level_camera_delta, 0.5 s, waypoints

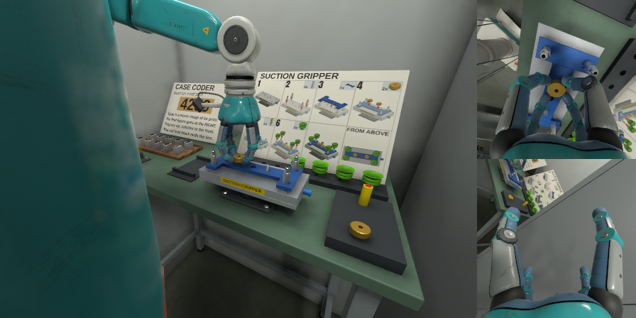R 424 -48 -132, -13 17 98, 97 -20 16, 126, tips 0 -73 123, 72 0 123, 0 72 123, -72 0 123. L 1 161 389, -1 100 -1, -55 0 84, 29, tips 0 20 123, 21 0 123, 0 -22 123, -21 0 123. Base. Head 59 23. Camera 252, 0 40 92, 100 0 0

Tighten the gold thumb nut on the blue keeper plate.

R500500500 L501499499500513500481t500496500i497500500m500502500r504500500 B500500500
